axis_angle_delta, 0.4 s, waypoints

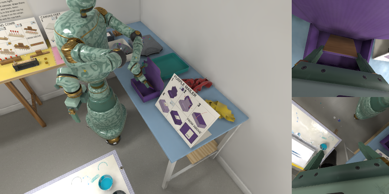R 225 -579 402, 0 0 -100, 0 100 0, 110. L 436 -37 98, 32 25 -91, 61 -80 0, 100. Base. Camera 595 -1015 1058, -10 65 -76, 99 15 0

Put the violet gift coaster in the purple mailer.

right position: 0.0 0.0 0.0
left position: -0.9 -0.6 -2.9; rotation: -0.59 0.81 -0.04 1.1; gripper: 9.7
base: 0.0 0.0 0.0
